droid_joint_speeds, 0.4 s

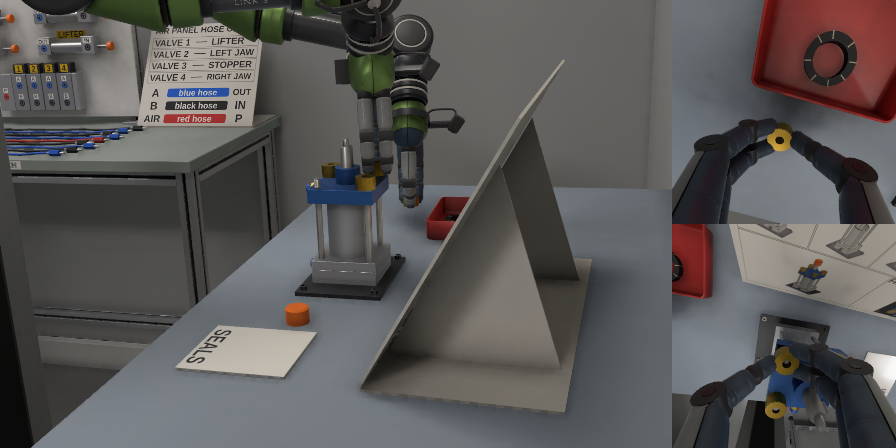R joints -22 25 66 35 -87 95, 568 33 149, 3 -7 -100, 28 -96 7, 11, tips 0 -15 144, 12 14 145, -12 14 145. L joints 11 19 58 37 -80 81, 563 261 41, -1 7 -100, 17 -98 -7, 11, tips 0 13 143, 12 -15 146, -12 -15 145. Torso joints 839. Base. Camera 836 -1016 387, -29 92 -28, 96 28 -5

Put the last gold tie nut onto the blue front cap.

[0.00, 0.00, 0.01, 0.00, 0.00, 0.00, 1.00, 0.000, -0.041, 0.021, 0.000, 0.033, 0.015, 0.000, 0.043, 0.023, -0.03, -0.15, 0.37, 0.01, -0.09, 0.23, 1.00, 0.000, 0.000, 0.000, 0.000, 0.000, 0.000, 0.000, 0.000, 0.000, 0.000, 0.000, 0.000, 0.000]
